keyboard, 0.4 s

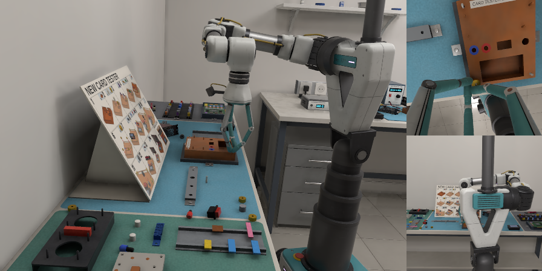R 111 349 972, 0 100 0, 64 0 77, 11, tips 0 -10 199, -12 3 193, -10 -9 197. Base. Camera 398, 2 31 95, 100 -6 0

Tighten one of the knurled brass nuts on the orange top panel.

> x1 thumb 0 1 0 index 11 1 3 middle -1 0 0
